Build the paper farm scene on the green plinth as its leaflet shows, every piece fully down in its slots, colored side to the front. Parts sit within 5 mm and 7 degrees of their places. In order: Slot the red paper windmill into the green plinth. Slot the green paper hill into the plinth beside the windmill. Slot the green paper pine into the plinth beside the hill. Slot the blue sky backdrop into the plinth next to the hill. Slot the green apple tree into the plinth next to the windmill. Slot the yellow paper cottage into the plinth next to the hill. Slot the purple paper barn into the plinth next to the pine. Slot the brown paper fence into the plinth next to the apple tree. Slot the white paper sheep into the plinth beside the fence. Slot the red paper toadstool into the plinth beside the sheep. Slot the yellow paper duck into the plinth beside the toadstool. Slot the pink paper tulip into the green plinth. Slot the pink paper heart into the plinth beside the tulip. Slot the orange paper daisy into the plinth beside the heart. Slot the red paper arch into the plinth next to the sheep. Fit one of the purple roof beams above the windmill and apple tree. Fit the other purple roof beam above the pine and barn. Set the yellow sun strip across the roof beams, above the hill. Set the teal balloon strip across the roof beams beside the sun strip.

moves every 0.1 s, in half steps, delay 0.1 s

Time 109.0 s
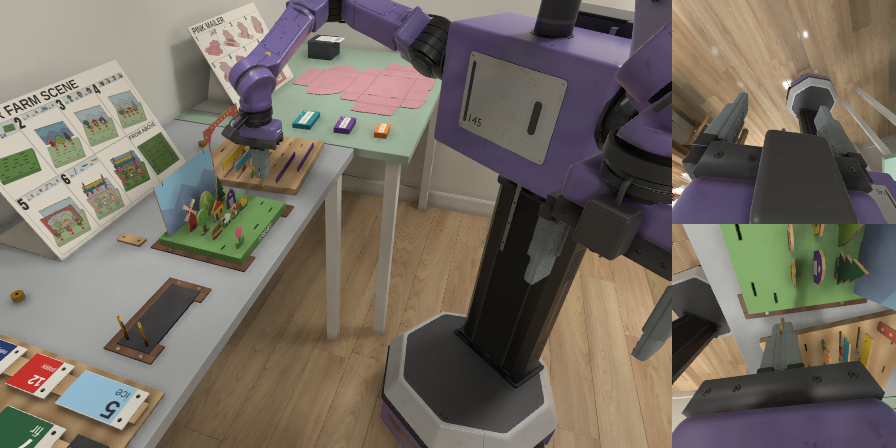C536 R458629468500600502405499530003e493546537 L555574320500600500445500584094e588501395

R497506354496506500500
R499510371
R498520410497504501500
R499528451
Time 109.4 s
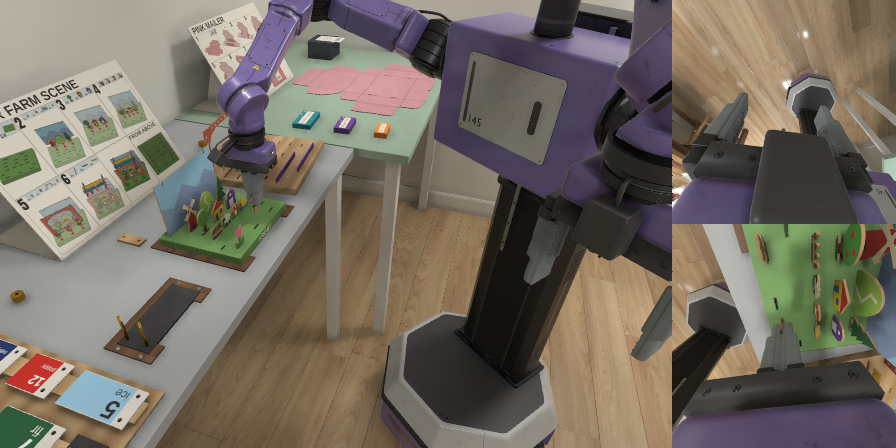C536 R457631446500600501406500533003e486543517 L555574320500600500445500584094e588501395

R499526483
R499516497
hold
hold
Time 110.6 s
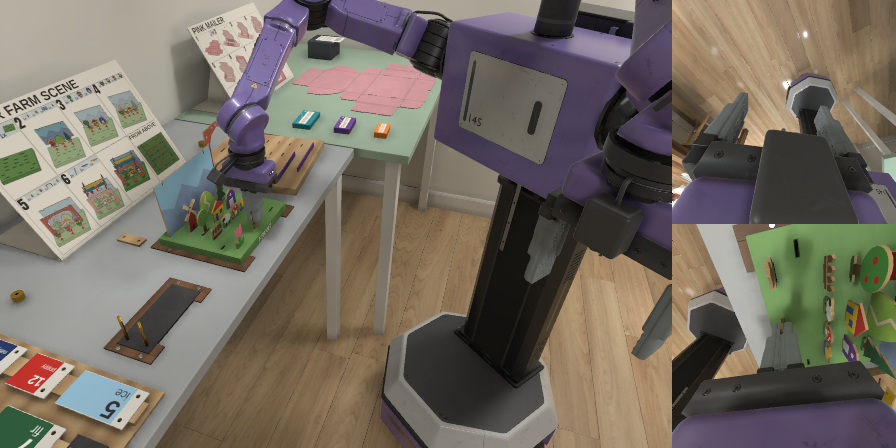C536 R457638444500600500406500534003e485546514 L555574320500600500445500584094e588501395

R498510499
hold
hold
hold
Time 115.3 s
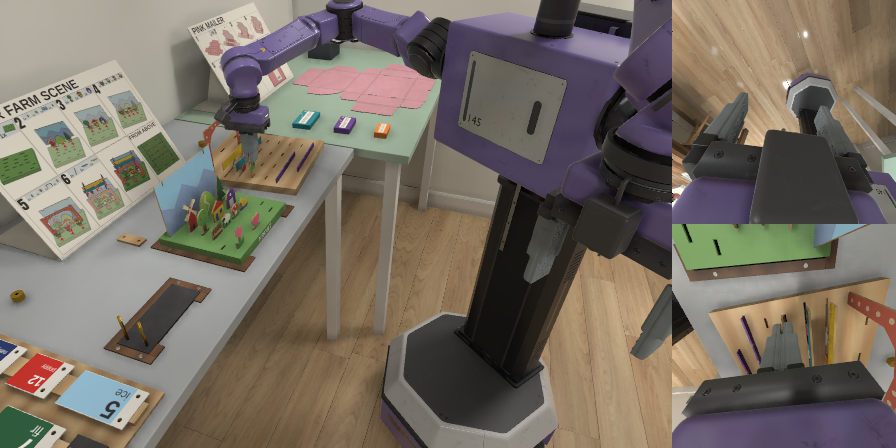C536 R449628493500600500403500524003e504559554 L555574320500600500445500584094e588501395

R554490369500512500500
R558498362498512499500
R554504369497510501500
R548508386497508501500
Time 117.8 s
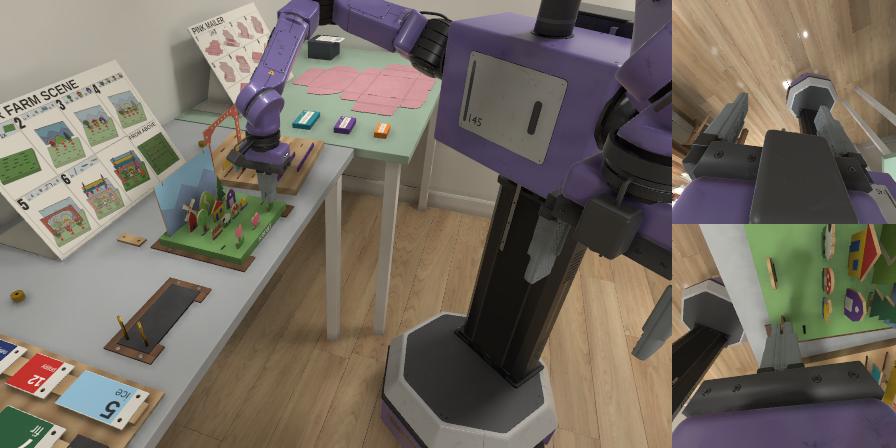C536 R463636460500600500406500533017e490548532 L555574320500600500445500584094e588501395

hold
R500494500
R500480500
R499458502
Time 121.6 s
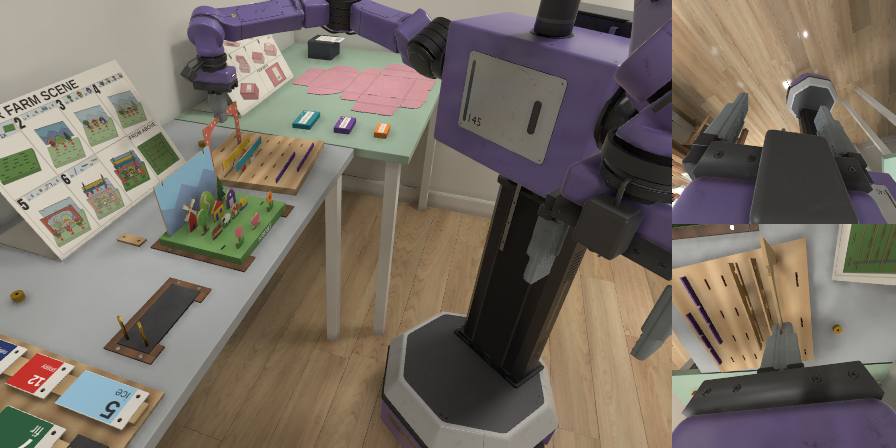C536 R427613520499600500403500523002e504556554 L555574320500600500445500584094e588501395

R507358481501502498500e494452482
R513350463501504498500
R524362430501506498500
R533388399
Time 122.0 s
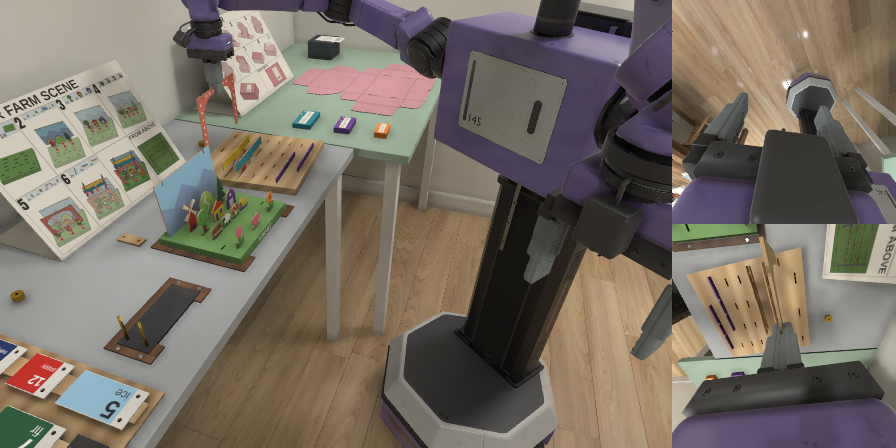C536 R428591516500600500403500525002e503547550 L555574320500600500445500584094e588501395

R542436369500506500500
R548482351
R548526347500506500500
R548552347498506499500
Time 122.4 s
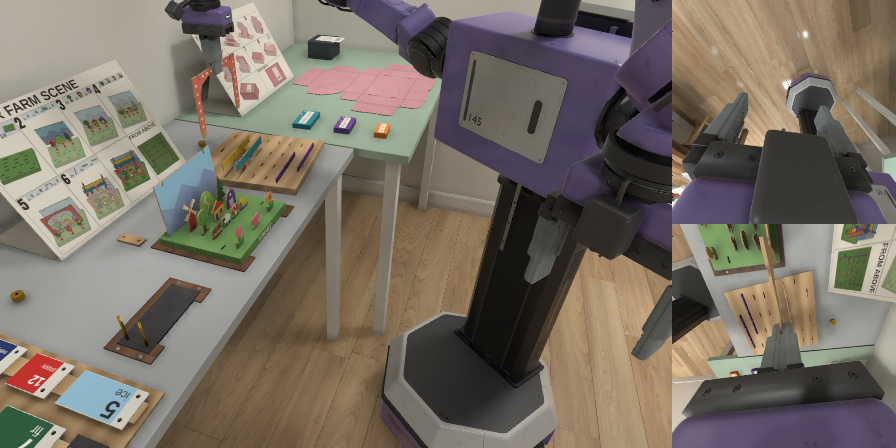C536 R433580498500600501404499527002e501540545 L555574320500600500445500584094e588501395

R548568351498506499500
R548574351497506501500
R547578353497506501500
R547580356
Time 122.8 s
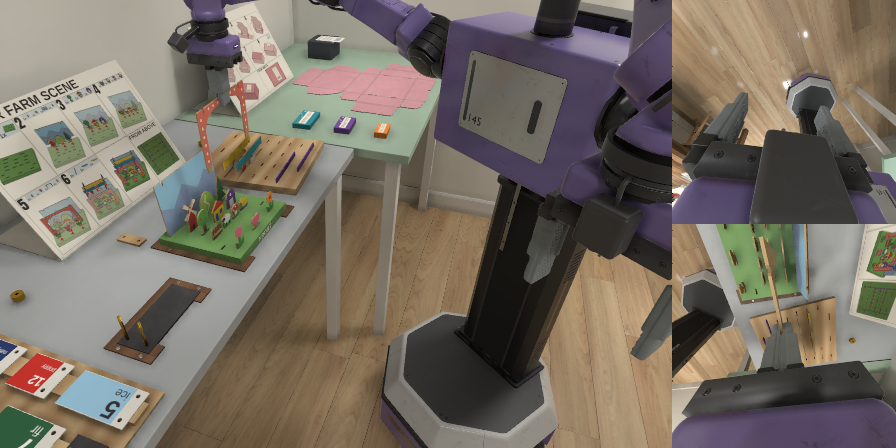C536 R442591470500600502405499531002e494539533 L555574320500600500445500584094e588501395

R544586370497504501500
R537588389
R523582427
R512568461
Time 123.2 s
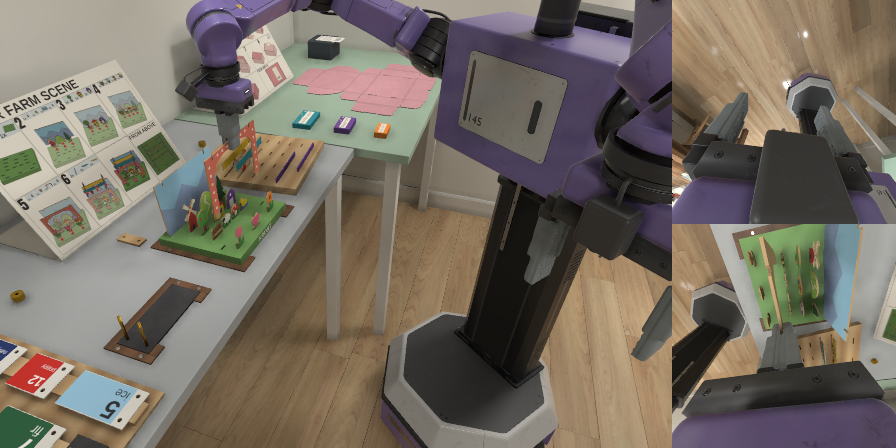C536 R449604449500600501406499533002e488540521 L555574320500600500445500584094e588501395

R504544486
R501522498
hold
hold
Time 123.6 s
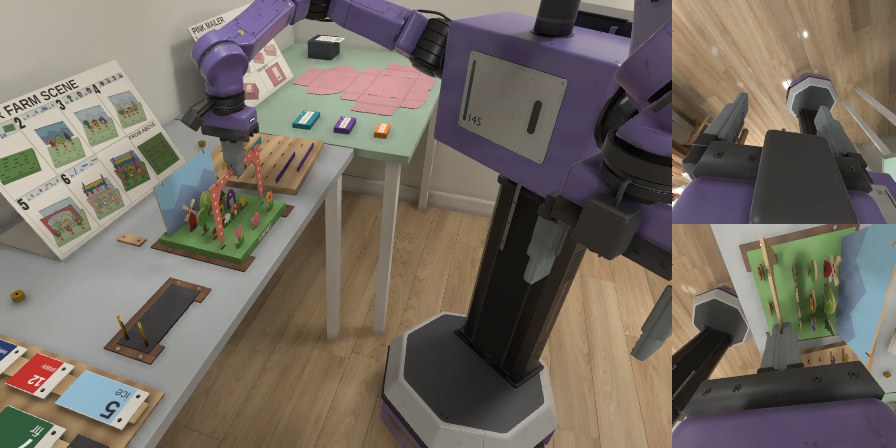C536 R450611446500600500406499533002e487542520 L555574320500600500445500584094e588501395

hold
R500508500499502497500
R499514502
R499520502
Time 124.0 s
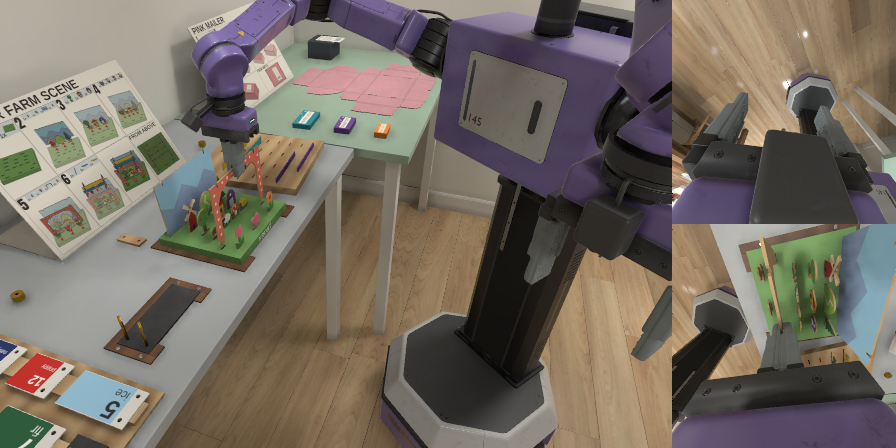C536 R450613446501600500406500534002e487543520 L555574320500600500445500584094e588501395

R499522502
R496524502498500496500
R493524503497500493500
R492518502498500492500
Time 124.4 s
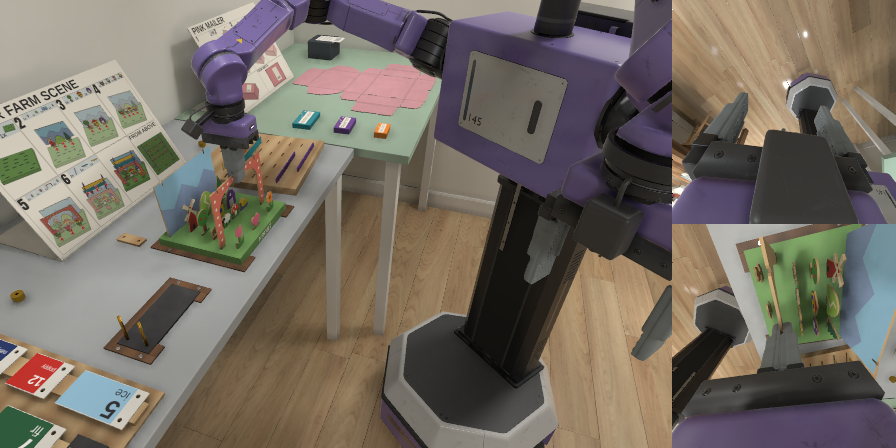C536 R450616446502600499406502534002e486544520 L555574320500600500445500584094e588501395

R495508501
hold
hold
R500502500500500500514
hold
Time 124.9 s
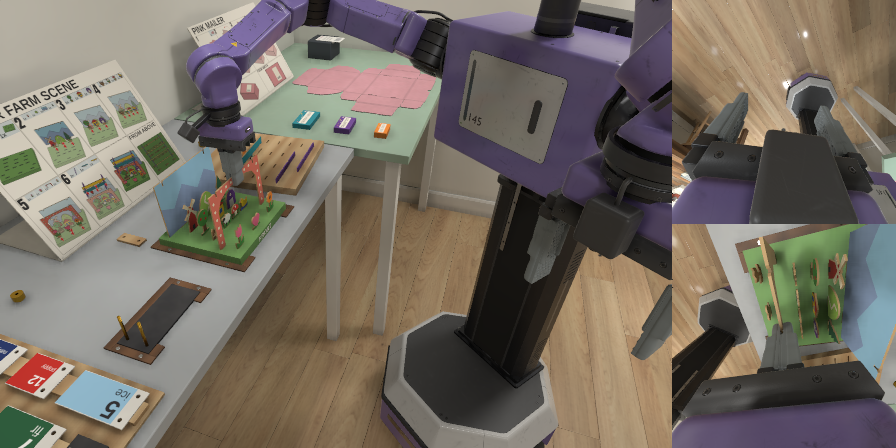C536 R449617447504600498406505534002e486545520 L555574320500600500445500584094e588501395

R500502500
hold
R502496501
R500480500
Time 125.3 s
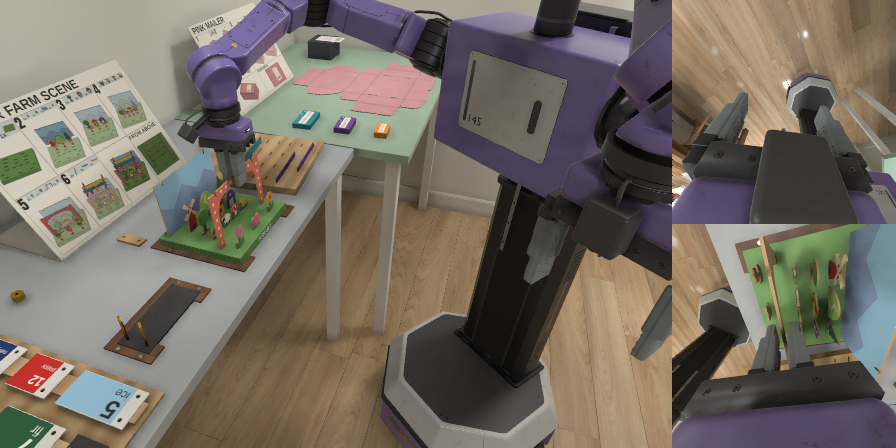C536 R449617447504600498406505534016e486546520 L555574320500600500445500584094e588501395

R501458503
R503428514501500503500
R511410537502498504500
R523432577503496507500
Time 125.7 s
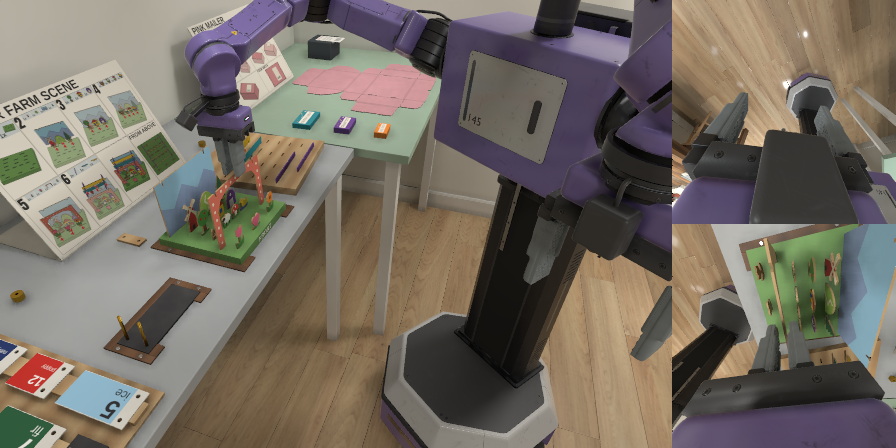C536 R449608448503600499406504533016e488542522 L555574320500600500445500584094e588501395

R536474615503494507500
R542526640502494504500
R543558645502494501500
R545576642501492498500
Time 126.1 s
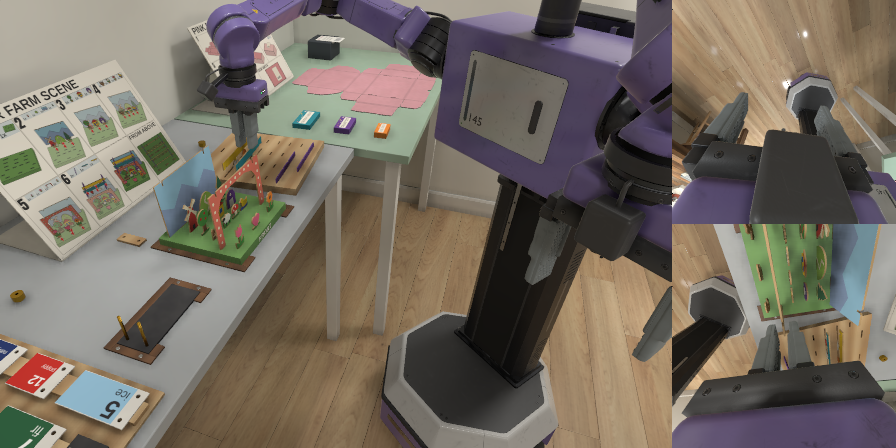C536 R454606466500600500405500531016e494544537 L555574320500600500445500584094e588501395

R547584638501492498500
R548586634501492498500
R547588631501492498500
R542590619
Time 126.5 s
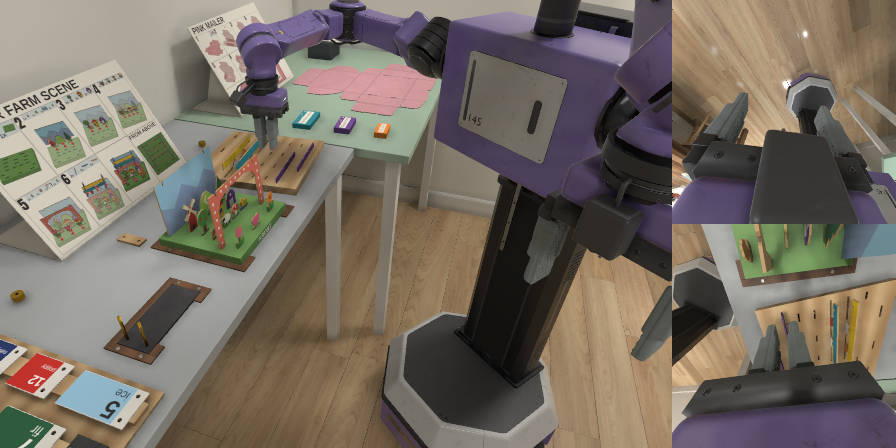C536 R462621492500600499403501526016e511572560 L555574320500600500445500584094e588501395

R537590604503496499500
R527580575
R515564544
R506540520502498501500
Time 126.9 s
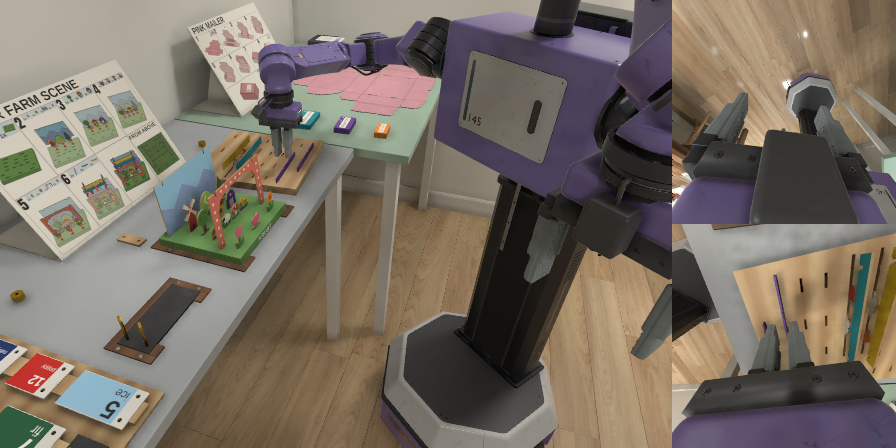C536 R467634506500600499403501524016e526587565 L555574320500600500445500584094e588501395

hold
hold
hold
hold
R500514500
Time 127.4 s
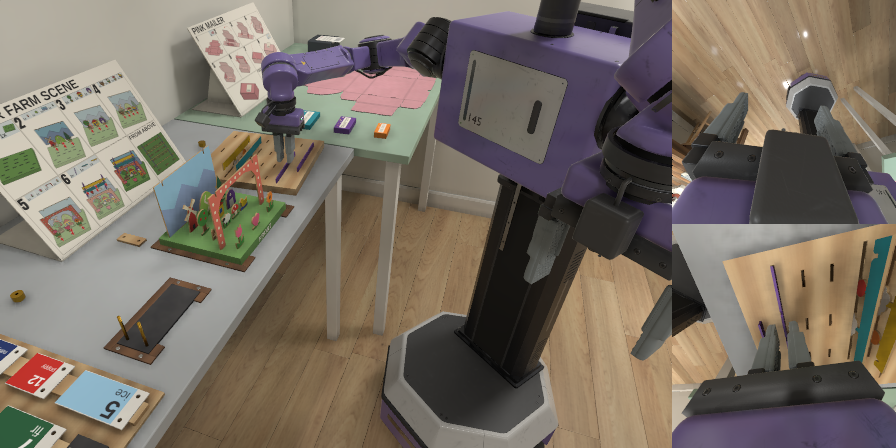C536 R467637507500600500403500523016e527588566 L555574320500600500445500584094e588501395

R500528500
R500534500
R500528500
hold
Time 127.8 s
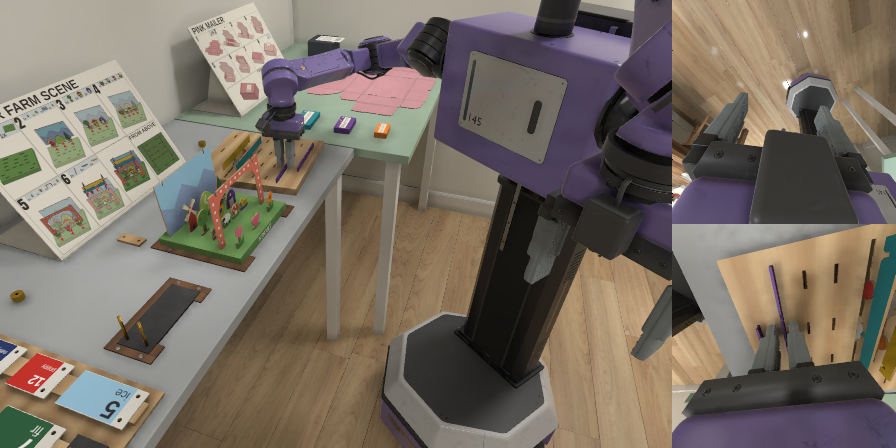C536 R467642507500600500403500523016e527589566 L555574320500600500445500584094e588501395

R500506500502500501484
hold
hold
hold
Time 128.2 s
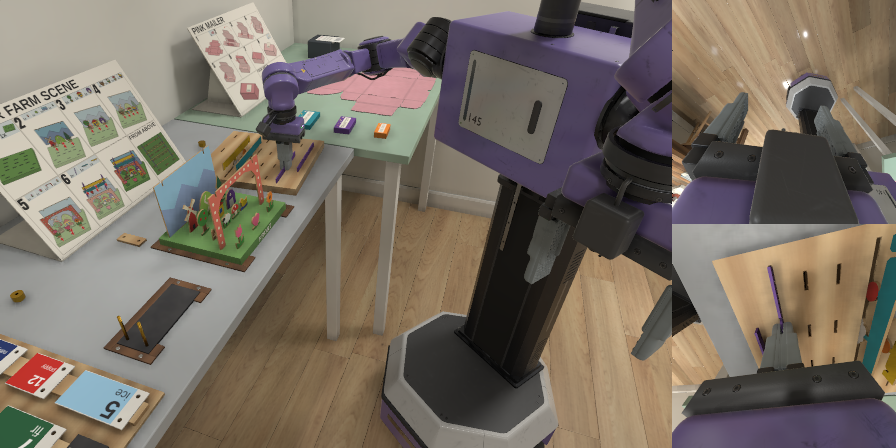C536 R467642507500600500403500523002e527588565 L555574320500600500445500584094e588501395

R500498500
R500484500
R500462500
R498426496498496499500
R495398490498488499500
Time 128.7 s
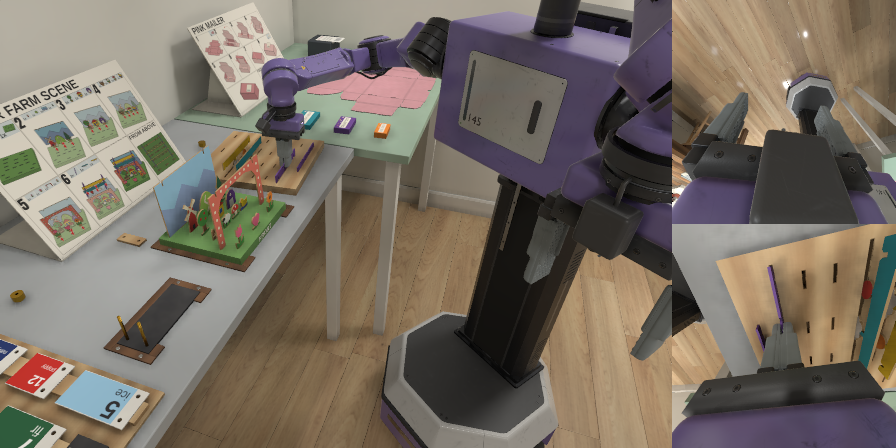C536 R467637507500600500403500523002e527587566 L555574320500600500445500584094e588501395

R485378470498468499500
R473372448501448498500
R456384418501432498500
R444402396500426500500
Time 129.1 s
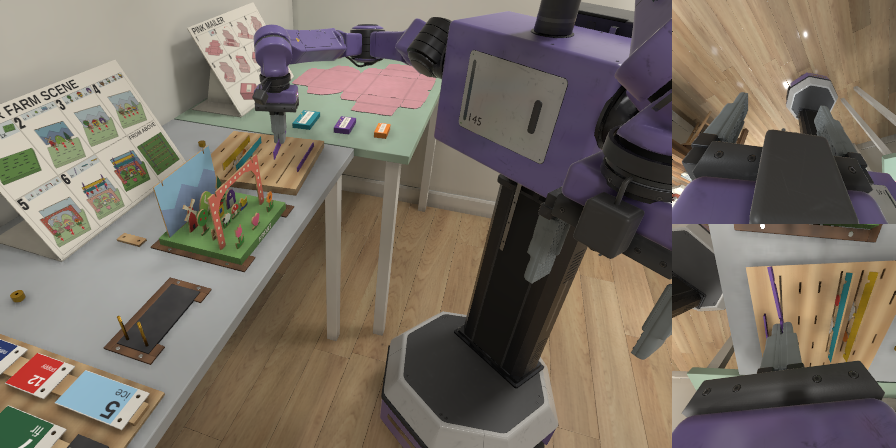C536 R464619501500600500400500504002e520580565 L555574320500600500445500584094e588501395

R435426379500424500500
R429444370499424502500
R426460364497422501500
R425472361497422501500
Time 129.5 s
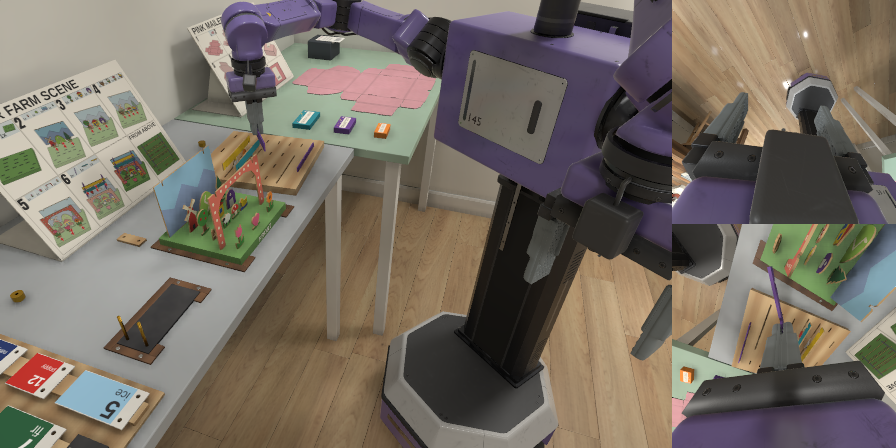C536 R452606479501600501410501456002e499552548 L555574320500600500445500584094e588501395

R424478358497422501500e432436361
R423482357497422501500e440458352
R424484356496422502500e450474346
R424488358496426502500
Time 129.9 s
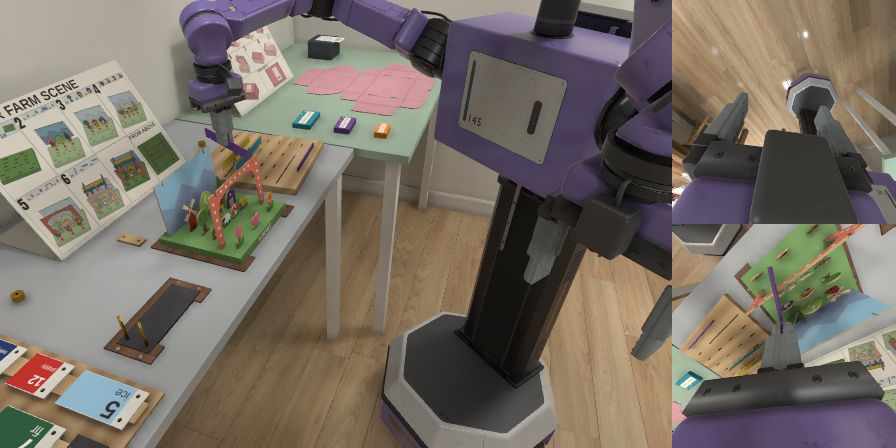C536 R441602459501600501434502425002e490543529 L555574320500600500445500584094e588501395

R430502371496438502500
R441518389497454501500
R458536426499474502500
R476544462499488502500
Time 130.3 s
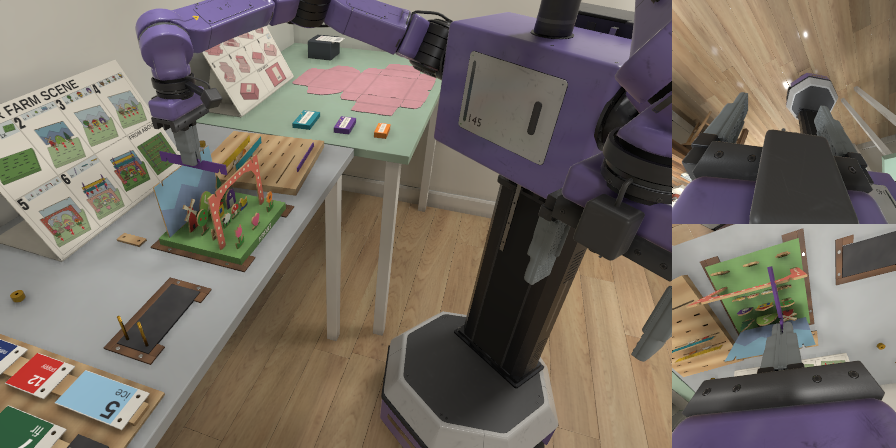C536 R430603436501600500465501406002e484544499 L555574320500600500445500584094e588501395

R489534491
R495520504
hold
hold
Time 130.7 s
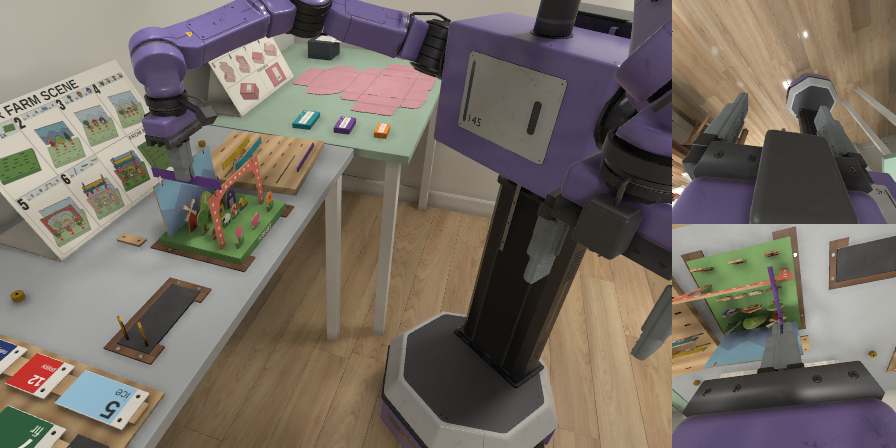C536 R428608434501600500466500406002e484546497 L555574320500600500445500584094e588501395

hold
R497508501
R497514501501500503500
R499522502
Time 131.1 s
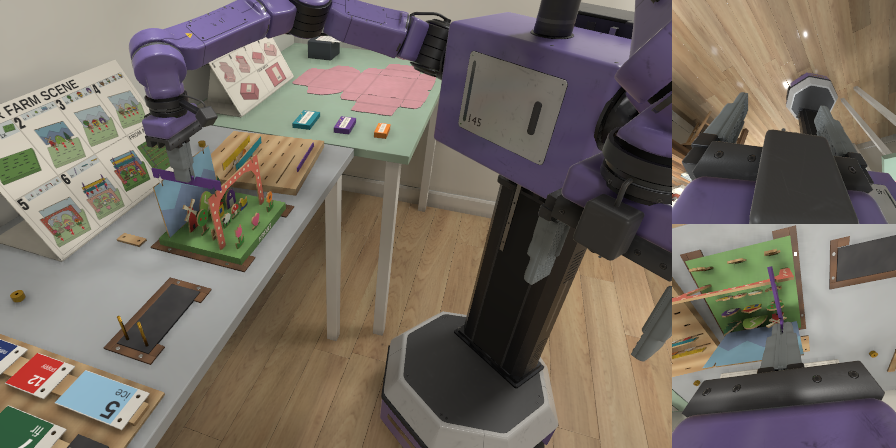C536 R428609435500600500466500406002e484546497 L555574320500600500445500584094e588501395

R500526500
R500526500
R500526500
R503520499
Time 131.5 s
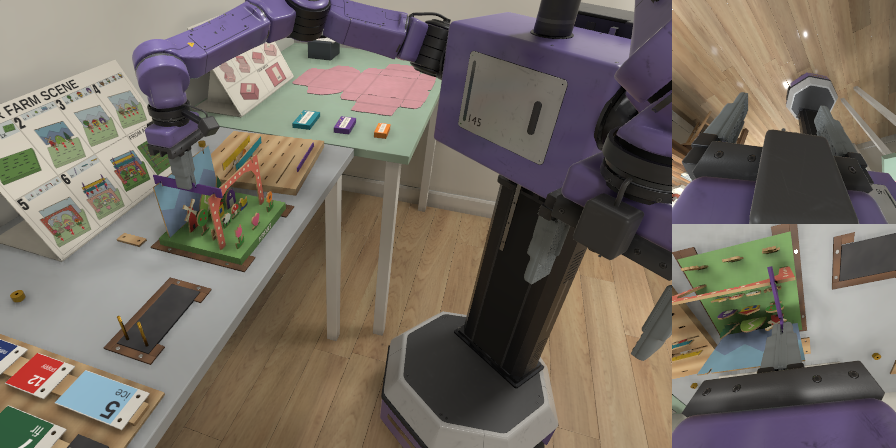C536 R428613435499600500466500406002e483548498 L555574320500600500445500584094e588501395

R505516499
R508510498
R508506498
hold
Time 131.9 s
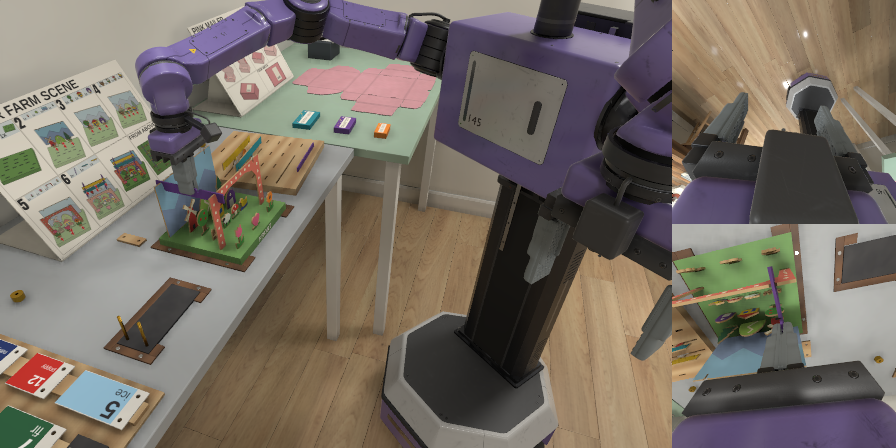C536 R429615434500600500466500406002e483549498 L555574320500600500445500584094e588501395

R503504499
hold
hold
R500502500502500501514
hold
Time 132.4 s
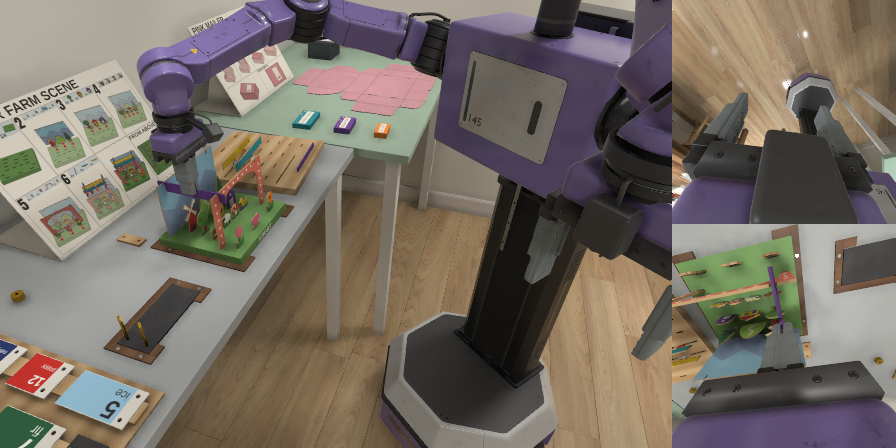C536 R430615434500600500466500406002e483549498 L555574320500600500445500584094e588501395

hold
R500500500500500500500
R500496500
R500480500
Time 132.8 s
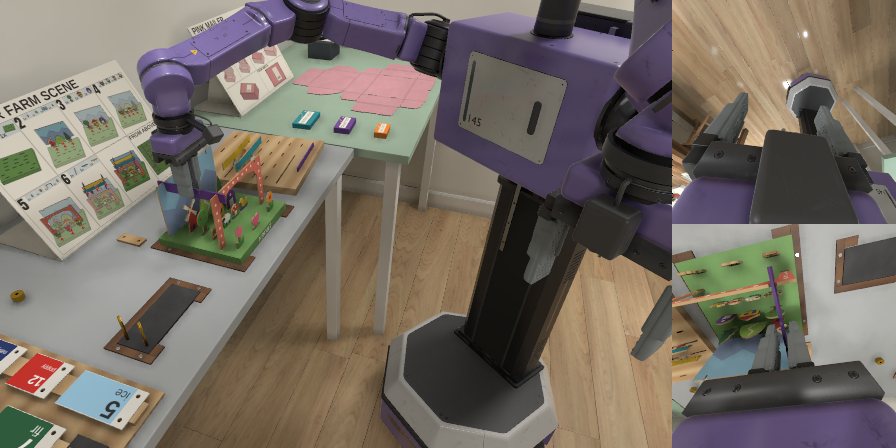C536 R430615434500600500466500406016e483549498 L555574320500600500445500584094e588501395

R503462507500502500500
R520452536500510500500
R543454573500522500500
R564474611498542499500
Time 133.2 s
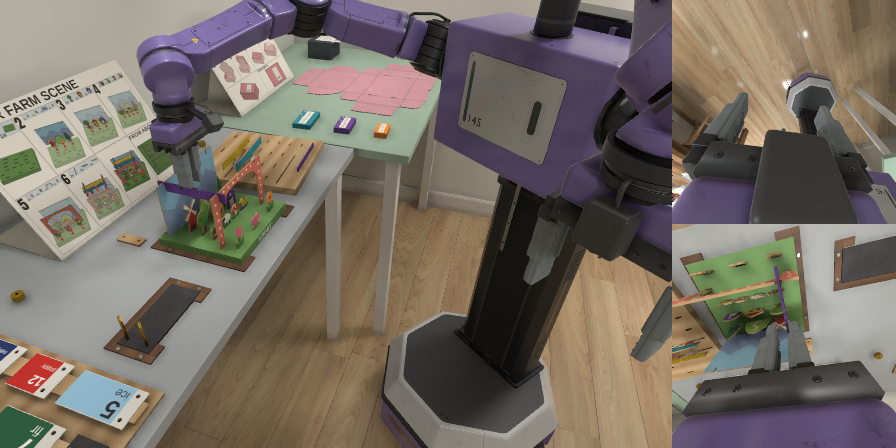C536 R432609438500600500462500408016e484545504 L555574320500600500445500584094e588501395

R575494634498556499500
R584512644499568497500
R586520648501572498500
R587522646501574498500
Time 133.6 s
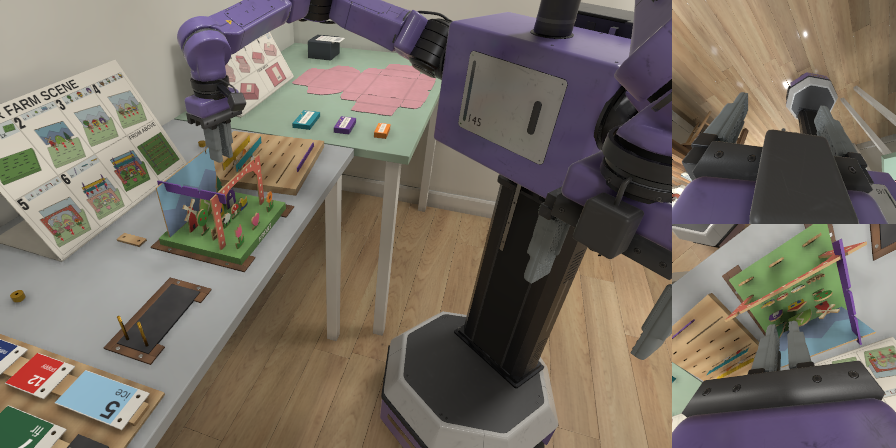C536 R445609462499600499433499426016e491546532 L555574320500600500445500584094e588501395

R587522646501572498500
R588524644501572498500
R588526644502572497500
R589528643502574497500e620660599
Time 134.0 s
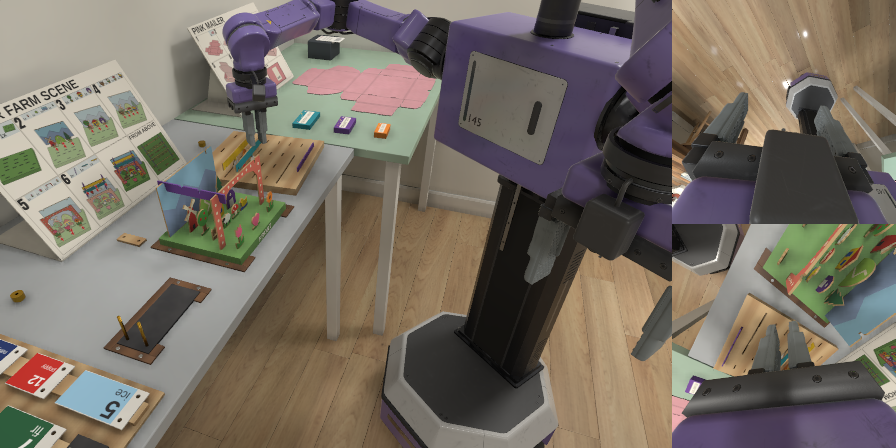C536 R459613486499600499409499459016e505563556 L555574320500600500445500584094e588501395

R587532642501574498500e637654576
R584546640501574498500
R579562636502572497500
R566582615504564498500
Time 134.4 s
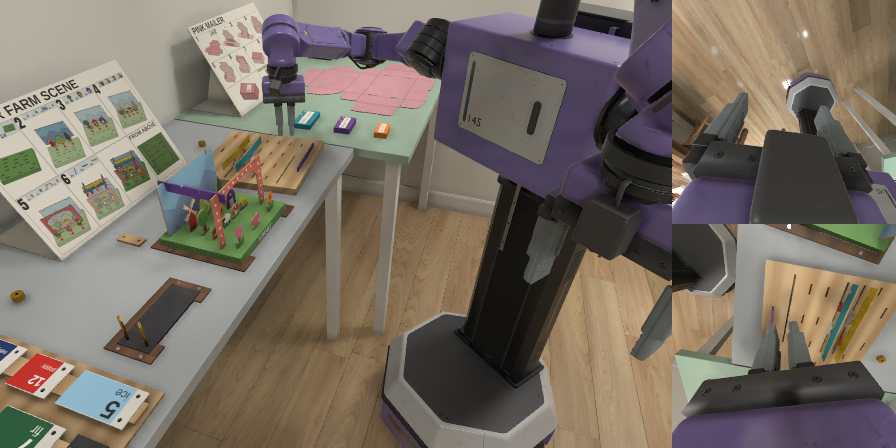C536 R473619508500600498400500500016e530587567 L555574320500600500445500584094e588501395

R552596588504552498500
R532592552503532499500
R517574526503516499500
R505544510
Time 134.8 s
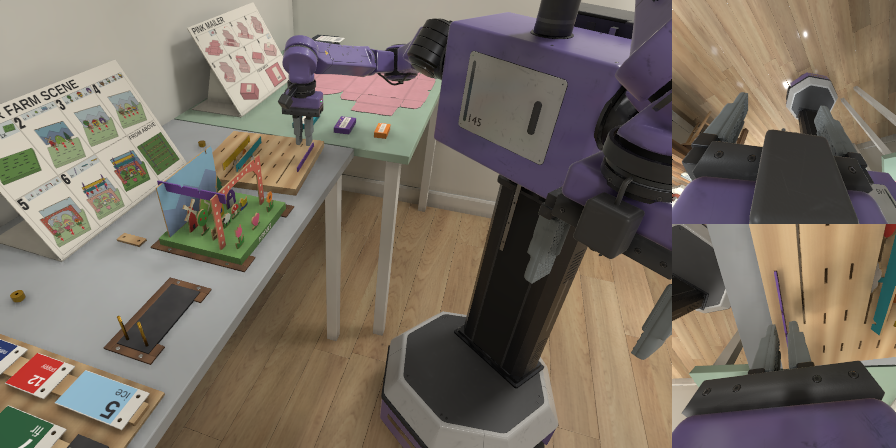C536 R479633519500600499402500522016e545594568 L555574320500600500445500584094e588501395

hold
hold
R500502500
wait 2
R500514500e504512493
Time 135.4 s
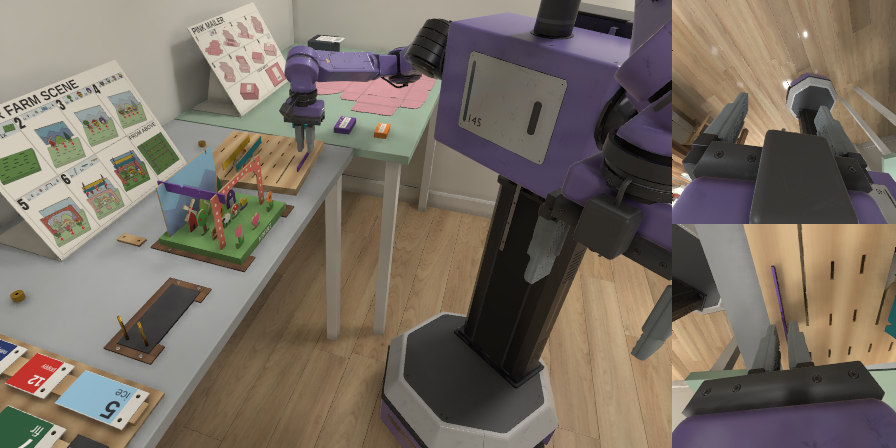C536 R480637520500600500403500523016e547596568 L555574320500600500445500584094e588501395

R499528502500502500500
R499534502
R499528502
R500516500
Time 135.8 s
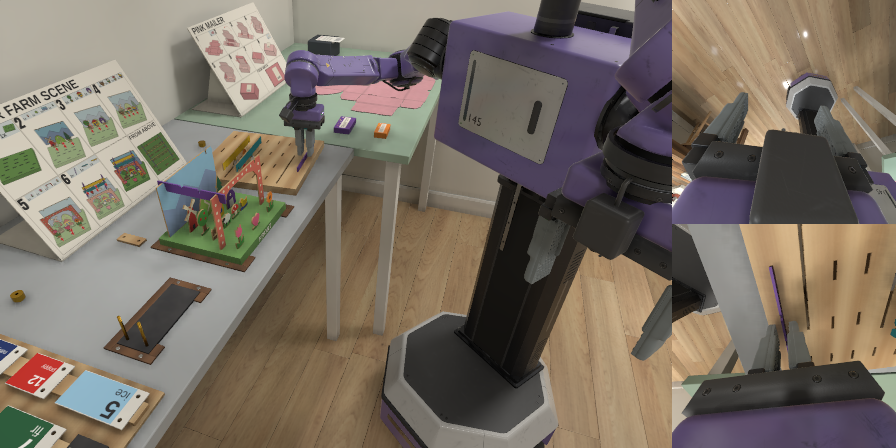C536 R479640520500600500403500524016e548598567 L555574320500600500445500584094e588501395

R501508498500500500484
hold
hold
hold
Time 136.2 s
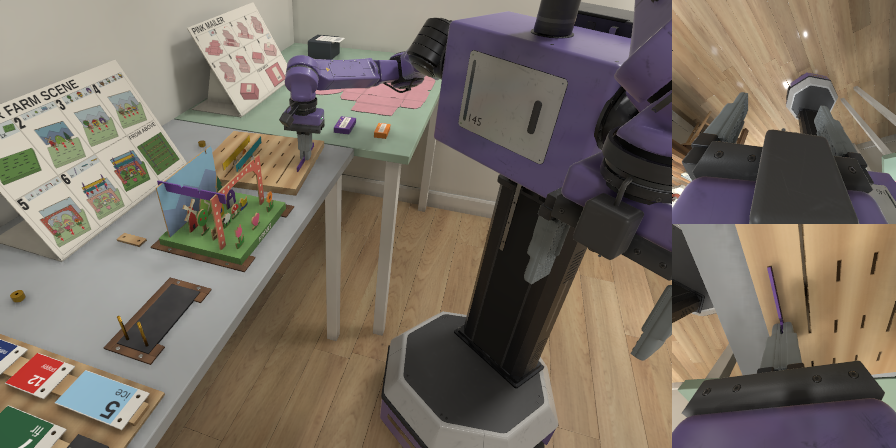C536 R479642520500600500403500524002e548598566 L555574320500600500445500584094e588501395

R500496500
R500480500
R498460496500498500500
R486436480500488500500
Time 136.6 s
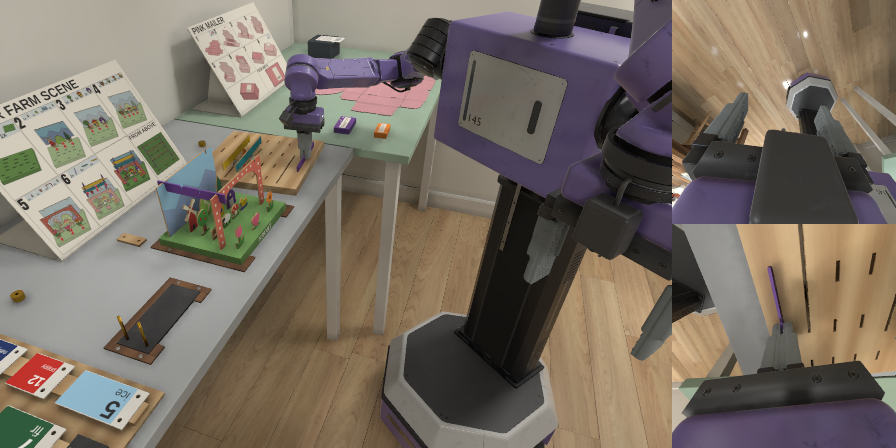C536 R479641520500600500403500524002e548598567 L555574320500600500445500584094e588501395

R469422458500474500500
R447420428500448500500
R430426406500424500500
R423432392498406499500
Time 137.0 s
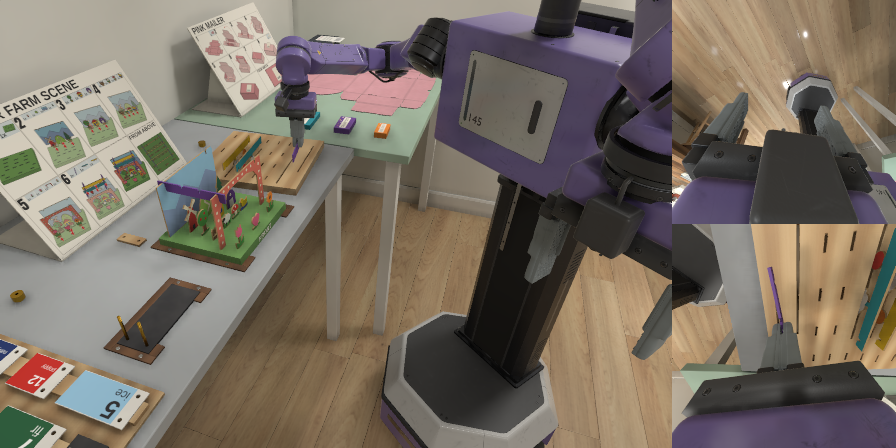C536 R474629513500600500400500506002e538592568 L555574320500600500445500584094e588501395

R418434388498400499500
R418436388497398501500
R418436388497398501500
R418436388497396501500
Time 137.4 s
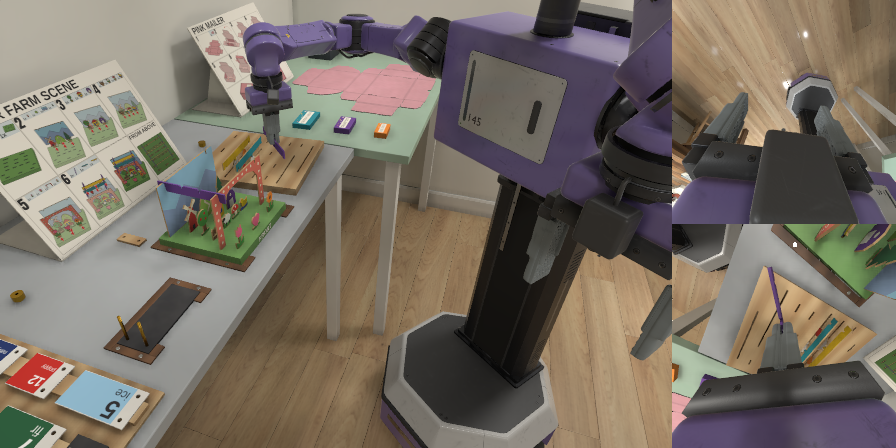C536 R459617492501600501417501444002e508567559 L555574320500600500445500584094e588501395

R418436388497398501500
R419442390496410502500
R427452397496428502500
R446480423496454502500
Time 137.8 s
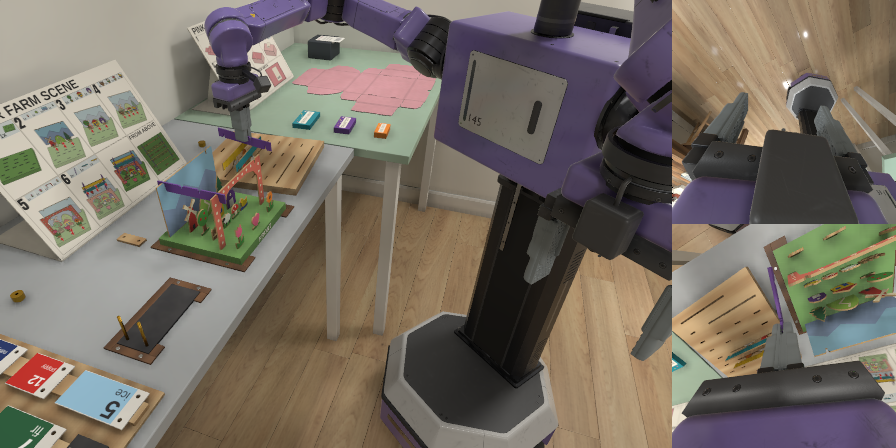C536 R447608476501600501452501412002e498550545 L555574320500600500445500584094e588501395

R467506454497476501500
R485518482
hold
hold
